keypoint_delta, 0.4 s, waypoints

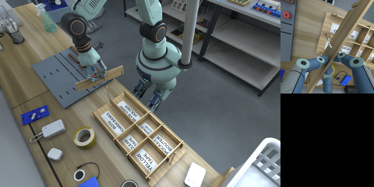R -205 565 564, 16 98 -7, 48 -14 -86, 10, tips 0 -6 146, 14 10 146, -14 9 147. Base. Camera 810, 0 78 63, 100 0 0

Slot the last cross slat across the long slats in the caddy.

R529574465506498498503500520t500515491i496488495m503488496
